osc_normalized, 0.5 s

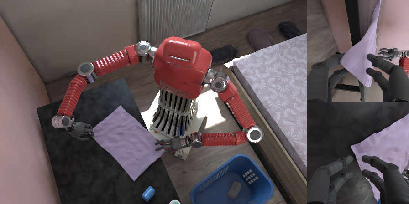R 609 -349 790, -22 38 -90, -70 57 42, 18, tips 18 -18 146, 18 16 146, -18 16 146, -18 -16 146. L 482 63 735, 48 -80 -37, 19 -32 93, 38, tips 18 27 147, 18 -28 147, -18 -27 146, -18 27 147. Camera 992 244 2355, -43 -19 -88, -43 90 2

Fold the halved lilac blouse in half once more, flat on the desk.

[-0.002, -0.023, 0.016, -0.111, -0.097, -0.528, 0.72, 0.000, -0.019, 0.013, 0.000, 0.048, 0.022, 0.000, 0.048, 0.021, 0.000, -0.046, 0.021, -0.038, 0.030, 0.037, 0.000, 0.000, 0.000, 0.68, 0.000, -0.050, 0.000, 0.000, 0.045, 0.000, 0.000, 0.042, 0.000, 0.000, -0.043, 0.000]
